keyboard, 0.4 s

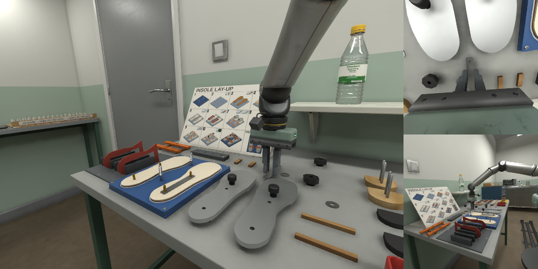R 189 218 494, 0 100 0, -75 0 66, 15. Base. Camera 222, -1 22 98, 100 3 0

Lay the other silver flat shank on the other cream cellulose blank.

> a28 r75 s1 x15
